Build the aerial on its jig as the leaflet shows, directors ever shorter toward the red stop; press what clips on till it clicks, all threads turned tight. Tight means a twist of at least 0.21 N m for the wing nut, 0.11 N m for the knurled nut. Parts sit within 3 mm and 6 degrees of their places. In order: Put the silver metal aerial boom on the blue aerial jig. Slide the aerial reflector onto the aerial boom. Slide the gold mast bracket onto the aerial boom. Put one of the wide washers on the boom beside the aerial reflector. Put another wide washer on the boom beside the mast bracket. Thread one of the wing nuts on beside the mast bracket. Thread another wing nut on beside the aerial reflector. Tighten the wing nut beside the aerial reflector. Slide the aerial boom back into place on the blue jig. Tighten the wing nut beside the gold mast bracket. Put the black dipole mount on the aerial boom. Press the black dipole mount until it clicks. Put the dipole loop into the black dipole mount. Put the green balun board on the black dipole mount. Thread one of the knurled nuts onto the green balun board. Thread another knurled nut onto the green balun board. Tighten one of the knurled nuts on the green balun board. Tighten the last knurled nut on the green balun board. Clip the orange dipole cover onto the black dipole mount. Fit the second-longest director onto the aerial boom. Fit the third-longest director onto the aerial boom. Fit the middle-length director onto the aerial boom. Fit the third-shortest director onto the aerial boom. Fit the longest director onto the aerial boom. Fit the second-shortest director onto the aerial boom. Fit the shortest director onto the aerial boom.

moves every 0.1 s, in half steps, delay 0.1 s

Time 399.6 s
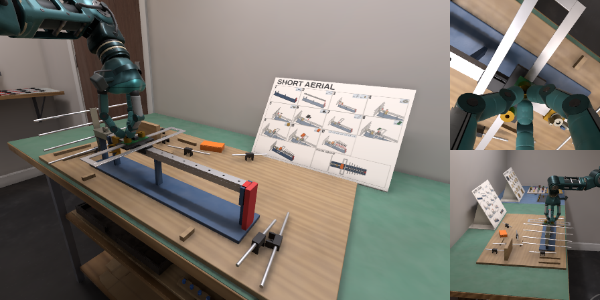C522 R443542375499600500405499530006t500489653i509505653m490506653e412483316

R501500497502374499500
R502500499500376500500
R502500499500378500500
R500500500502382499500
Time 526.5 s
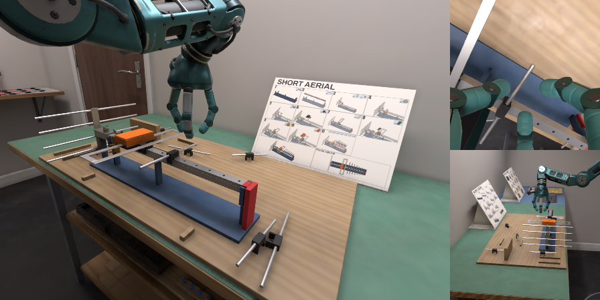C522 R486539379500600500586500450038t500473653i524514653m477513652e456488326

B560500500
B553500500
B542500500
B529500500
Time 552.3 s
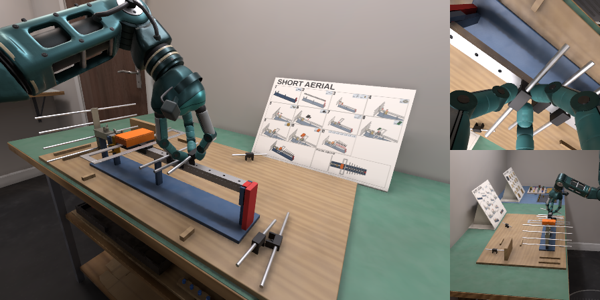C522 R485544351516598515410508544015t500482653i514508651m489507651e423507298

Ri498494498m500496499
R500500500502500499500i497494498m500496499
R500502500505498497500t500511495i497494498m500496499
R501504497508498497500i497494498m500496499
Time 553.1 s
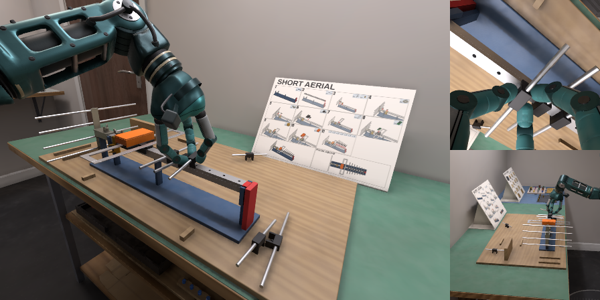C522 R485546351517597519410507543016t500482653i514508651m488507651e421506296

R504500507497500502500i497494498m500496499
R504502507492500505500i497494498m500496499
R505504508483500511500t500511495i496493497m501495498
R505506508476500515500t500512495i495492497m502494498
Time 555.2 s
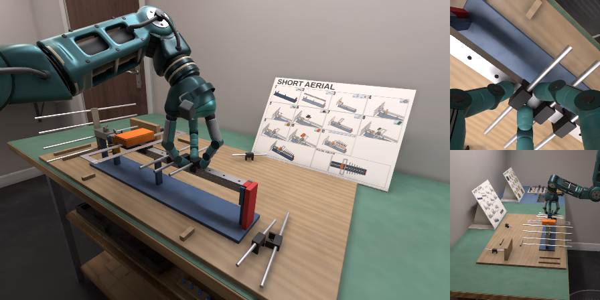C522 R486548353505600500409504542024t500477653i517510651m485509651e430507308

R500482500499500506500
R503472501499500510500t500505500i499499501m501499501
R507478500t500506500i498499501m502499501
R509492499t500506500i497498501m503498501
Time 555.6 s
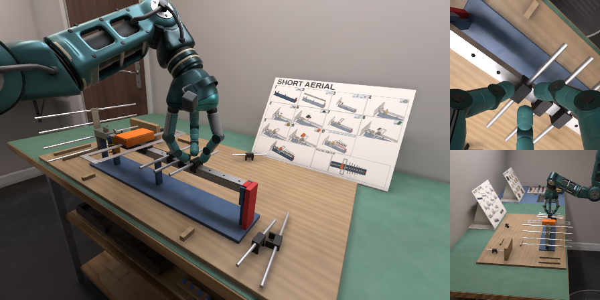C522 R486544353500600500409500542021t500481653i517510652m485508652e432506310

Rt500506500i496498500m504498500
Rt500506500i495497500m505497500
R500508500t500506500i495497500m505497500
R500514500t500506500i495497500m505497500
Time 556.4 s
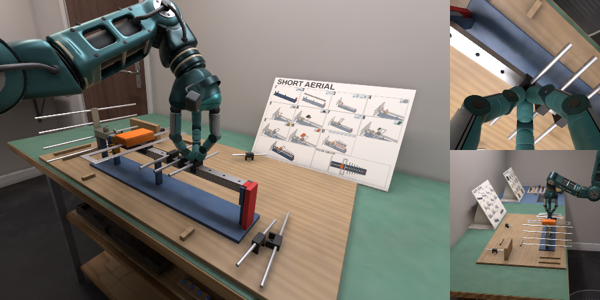C522 R487545353501600501409501542001t500492654i509505653m493504653e432506310

R499502498t500489498i507504500m491505499
R499488498t500485498i514508499m484509498
R500486500t500485499i520511499m480512499
Ri511506500m489506500
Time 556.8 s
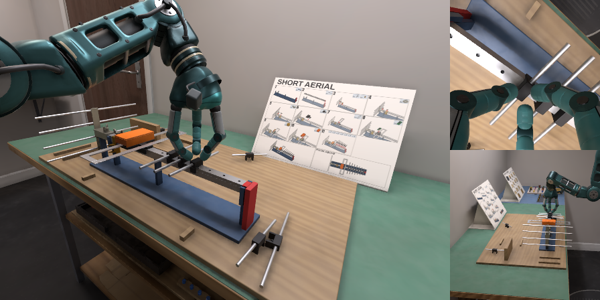C522 R487543353500600500409500542024t500479652i517510652m483510651e432507310

Ri504502500m496502501
R499498498i499499501
R508496495501502502500t500503501
R533486482501506506500i497498501m503498501
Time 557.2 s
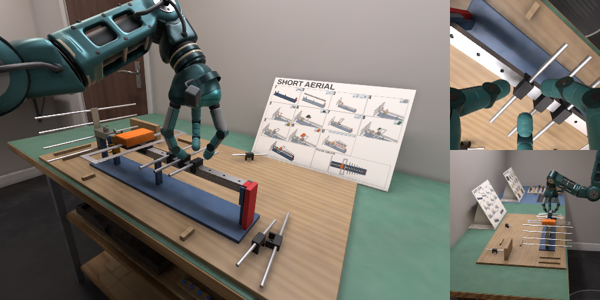C522 R487543352500600500409500542039t500473652i524514652m475514652e432506311

R558480464503510508500t500503500i496498500m504498500
R581486440505516511500i498499500m501499500
R592496424506520513500i499499500m502499500
R592500410507520512500
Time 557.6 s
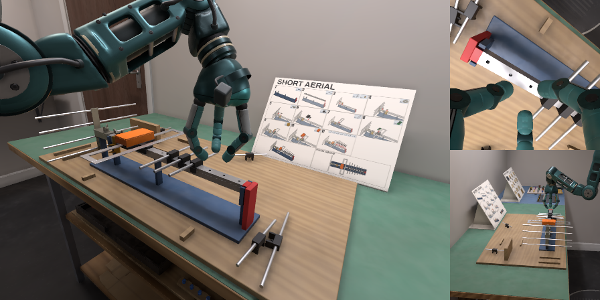C522 R502540341492600504415491551033t500476652i521512653m478513652e441505314

R584506408508518509500
R566528417507516507500
R545548436505512504500
R519560467503506501500
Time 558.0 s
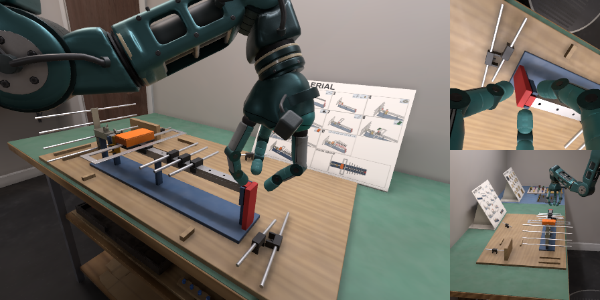C522 R516545325486598511422482560032t500476652i521512653m479512653e450503311

R506560491
R499560503
R499556503
R498554501
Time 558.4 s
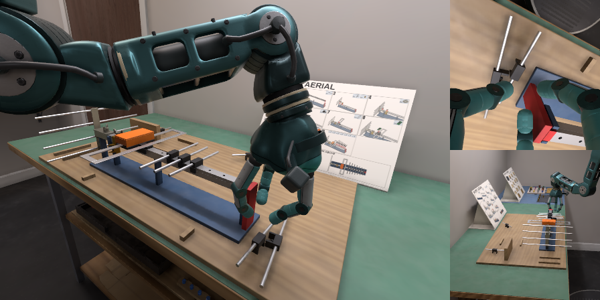C522 R517557324486598511422482560032t500476652i521512653m479512653e448504310

R498546501
R498528501
hold
hold
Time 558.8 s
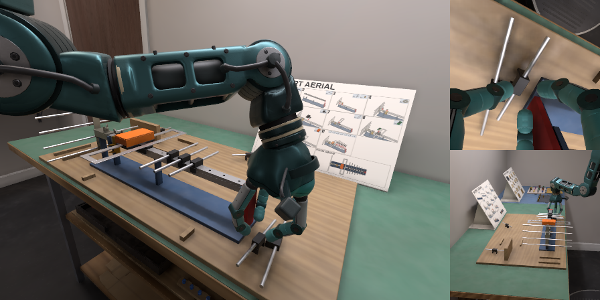C522 R517564324486598511422482561032t500476652i521512653m479512653e448504310

hold
R501510497
R501520497500498500500
R499524498
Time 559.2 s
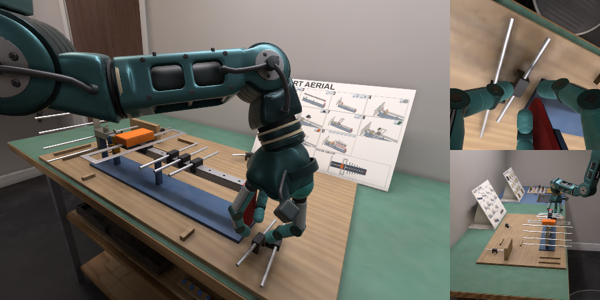C522 R517566324486598511422483560032t500476652i521512653m479512653e448504310

R500520500
R500516500
R500512500
hold
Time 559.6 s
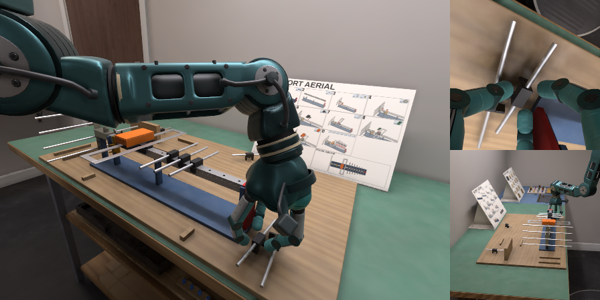C522 R517569324486598511422482560032t500476652i521512653m479512653e448504310

R500502500
hold
Rt500505500i495497500m505497500
hold
Rt500505500i495497500m505497500
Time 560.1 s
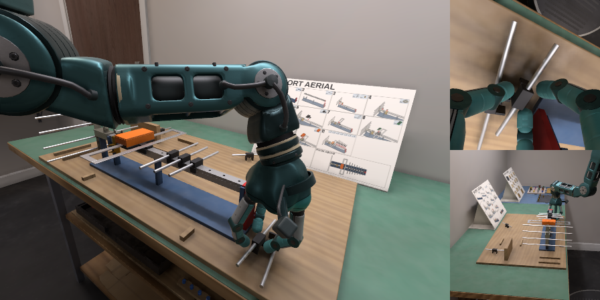C522 R517570324487598511422483560026t500479652i519511653m481511653e448504310

Rt500505500i495497500m505497500
Rt500499500i499499500m503499500
Rt500503498i495497497m505497497
Rt500507496i490494494m509495494
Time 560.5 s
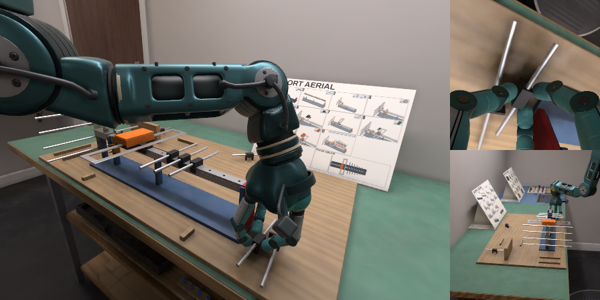C522 R517570324487598511422483560020t500481653i515509653m485509653e448504310

Rt500511495i488493493m512493493
Rt500508497i496497498m506496497
Ri500499500m505497498
Ri501500501m504496498
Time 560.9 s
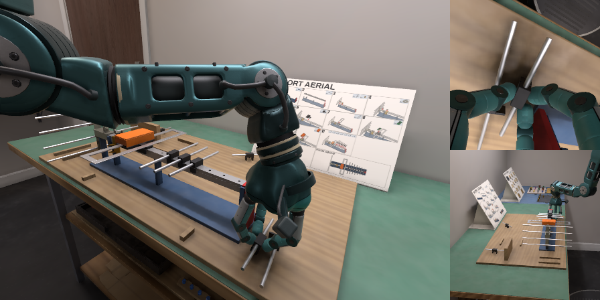C522 R517570324487598511422483560015t500481653i511506650m487507651e448504310

Rt500509496i500499500m504496498
Ri500498500m504495498
R500488500i500498500m504495498
R500468500i500498500m504495498
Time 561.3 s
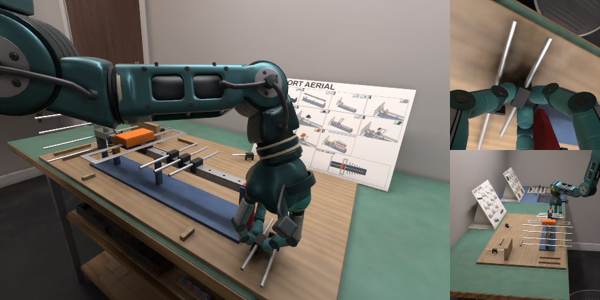C522 R517569324486598511422483560015t500481652i511506651m487507652e448504310

R500450500t500509496i500498499m503494497
R500444500i500497499m503494497
R500440500i501497500m503494498
R501434502t500510496i501498500m503494498
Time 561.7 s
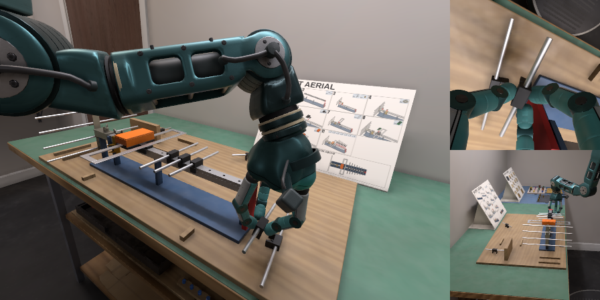C522 R517559323487599511422483560015t500481652i511506650m487507651e447504310

R497430507t500511495i501497500m503493497
R489428516498500497500i499496499m505492496
R475440532496502490500t500512494i498495498m506491495
R460462549498502485500i498495498m506491495
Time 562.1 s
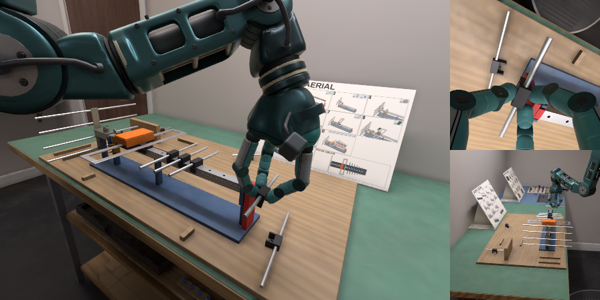C522 R515544327491599510421487560014t500481652i511506651m487507651e447504311

R447482559498504482500i499495499m505491496
R440490563502504480500i499495499m505491496
R435492562503504479500i499495499m505491496
R428494559507504477500i500495499m505490496
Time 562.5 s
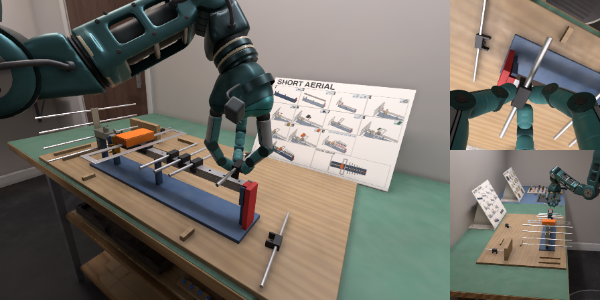C522 R503540339506599510422498563014t500481652i511506651m488507651e435506310

R434504549509504480500i500495499m505490496
R448520535508502486500i500495499m505490496
R471526521505502492500i500495499m505490496
R489516509503500498500t500508496i502497500m502494498
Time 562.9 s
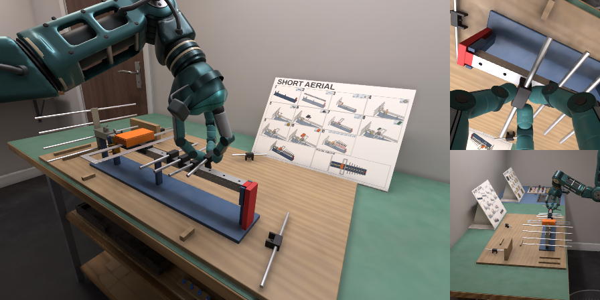C522 R492543347518597514424504564014t500481652i511506651m487507651e427507303

Ri502497500m502494498
Rt500509496i502497500m502494498
Rt500511495i501497500m502494498
R500500500504500502500i501497500m502494498
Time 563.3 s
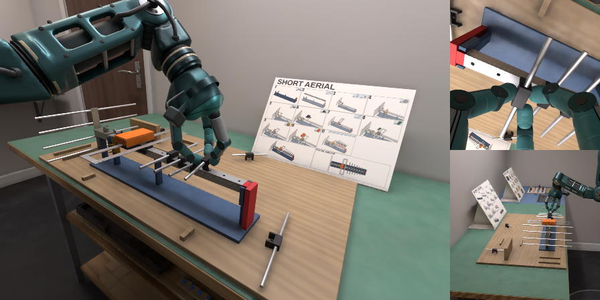C522 R492544347517597515423504564015t500481652i512507651m487507651e426507303

R502500499508500505500i501497500m502494498
R502504499508498505500t500510496i501497500m503494498
R500512500505498504500i501497500m503494498
R501514502i501497500m503494498
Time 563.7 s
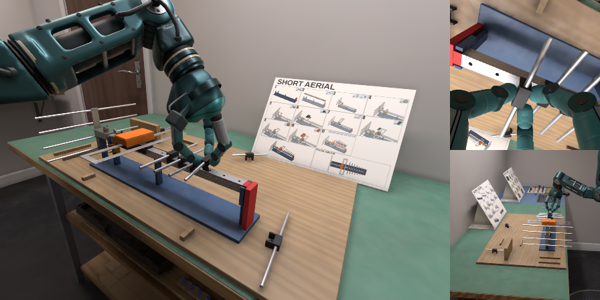C522 R493544347515597520423499564015t500482652i512507651m487508651e426507303

R503508505i501496499m503493497
R504502507497500499500i501496499m503493497
R503502505494500501500i501496499m503493497
R503502505488500507500i501497500m503494498
